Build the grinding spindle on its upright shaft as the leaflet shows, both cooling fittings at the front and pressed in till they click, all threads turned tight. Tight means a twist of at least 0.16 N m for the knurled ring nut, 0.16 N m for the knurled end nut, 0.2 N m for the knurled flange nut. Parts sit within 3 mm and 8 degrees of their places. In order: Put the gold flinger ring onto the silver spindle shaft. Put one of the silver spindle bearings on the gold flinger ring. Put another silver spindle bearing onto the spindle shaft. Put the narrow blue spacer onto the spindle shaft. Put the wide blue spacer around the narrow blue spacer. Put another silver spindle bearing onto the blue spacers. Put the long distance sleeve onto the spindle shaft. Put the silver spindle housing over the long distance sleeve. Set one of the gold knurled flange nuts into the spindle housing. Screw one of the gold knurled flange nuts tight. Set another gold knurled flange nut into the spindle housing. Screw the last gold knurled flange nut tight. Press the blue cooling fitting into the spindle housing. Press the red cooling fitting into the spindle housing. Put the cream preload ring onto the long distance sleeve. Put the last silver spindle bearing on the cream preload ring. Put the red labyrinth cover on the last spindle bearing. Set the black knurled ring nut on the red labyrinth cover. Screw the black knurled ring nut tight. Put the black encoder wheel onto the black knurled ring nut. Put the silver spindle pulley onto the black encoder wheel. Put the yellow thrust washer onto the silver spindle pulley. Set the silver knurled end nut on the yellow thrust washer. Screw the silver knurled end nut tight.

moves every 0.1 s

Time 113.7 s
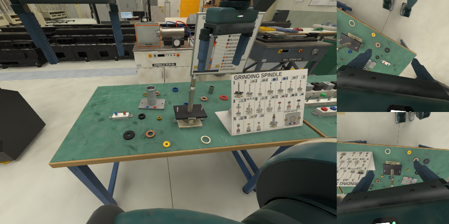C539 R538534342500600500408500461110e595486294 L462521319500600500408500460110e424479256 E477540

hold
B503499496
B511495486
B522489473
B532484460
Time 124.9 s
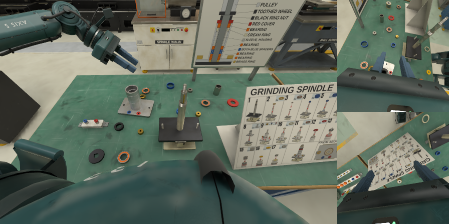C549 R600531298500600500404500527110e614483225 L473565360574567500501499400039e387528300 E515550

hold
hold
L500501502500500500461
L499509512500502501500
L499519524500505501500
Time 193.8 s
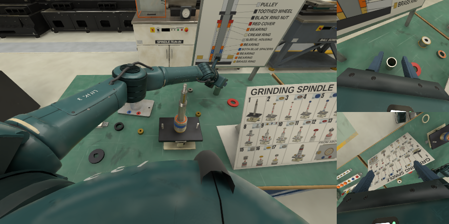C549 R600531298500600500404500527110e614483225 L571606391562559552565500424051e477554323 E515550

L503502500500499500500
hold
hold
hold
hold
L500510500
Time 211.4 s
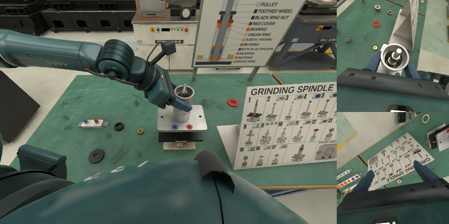C549 R600531298500600500404500527110e614482225 L516572321573567512518499402058e401527314 E515550

L499515499e501505501
L500514499e500503501
L500512499
L499512500
L499514500
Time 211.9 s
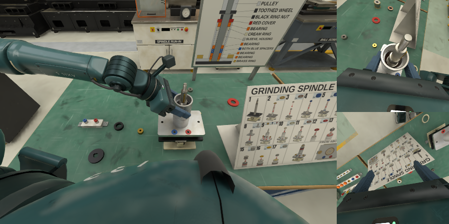C549 R600530298500600500404500527110e614482225 L516579321573567512518499402058e402530315 E515550

L499516500
L499515499
L499508499
hold
hold
hold
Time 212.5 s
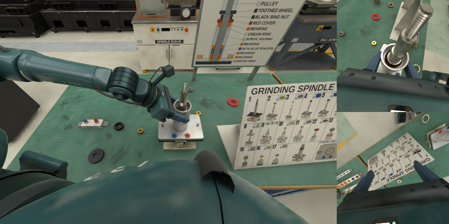C549 R600531298500600500404500527110e614482225 L516585321573567512518499402058e402534315 E515550

L500501500500500500510
L500501500500500500507
hold
hold
hold
hold
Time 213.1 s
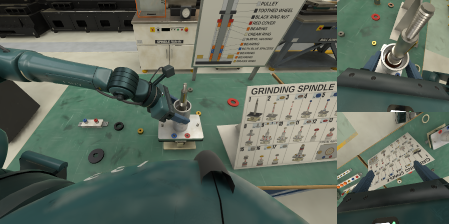C549 R600531298500600500404500527110e614482225 L516586321573567512518499402065e402534315 E515550

R500508484498506500500 L486491499
R500517467497512500500 L471484501500499501500
R499521457497516501500 L460490508500496502500e466492468
R499523454496517502500 L454502518499494503479
R499524454495518502500 L457510528499494503500
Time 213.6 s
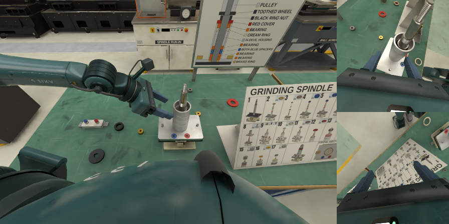C549 R599540281498600496412500547110e619490212 L500583325571569516523499403065e388533303 E515550

R500525454495518502500 L466513535499495502500
R500524457495517503500e512537467 L485513542500497500500
R499523461495517504500e508536470 L503513546501499499500
R499521468494517504500e504529474 L518514544501502498500
R499520475494517505500e496514477 L529514537501506497500
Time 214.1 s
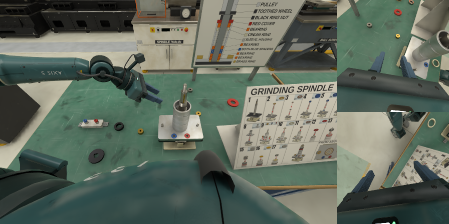C549 R598553259489599489431500573110e625509194 L495590347571568518526499403044e390535305 E515550

R498518483494517507500 L539517527501510497500
R498516490494516508500 L544519516501514498500
R498514498494515508500 L546521506501517499500
R498512505494514509500 L546521498500518500500
R498511511495513511500 L546521493500518501500
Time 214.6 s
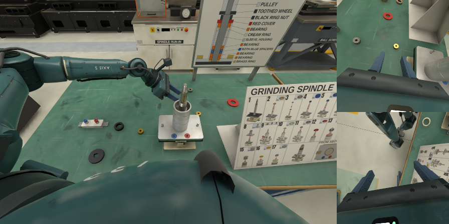C549 R596562255470594484456501590110e623510189 L518601355575566498499499400044e413545322 E515550

R497510517495513511500 L545521492501517501500
R497509523495513512500 L542524491501517500500e548520512
R497507527496512513500 L537525492500515500500
R496505531497512513500 L525522495500510500500
R494503534498512513500 L514517497500506500500
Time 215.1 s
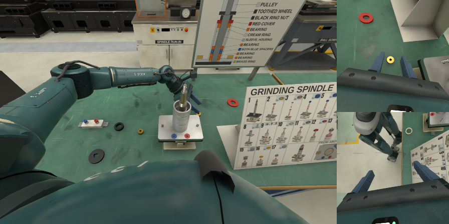C549 R594566268445583486479502598110e631522201 L538613351571567477470499405044e437556327 E515550

R492500536499513512500e512568531 L506511499
R489496539499513512500e506569535 L503506500501501500500
R484490543499513511500e500555541
R479484545500513510500
R476479544501513508500
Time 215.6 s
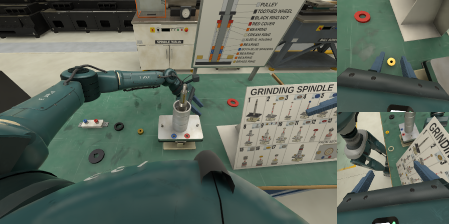C549 R587562291427568501503502600110e634553221 L540617351570567475467499405044e440559327 E515550

R475475540501511505500
R473471537501510503500
R472469534500509501500
R472468531500508500500
R471468530500507499500
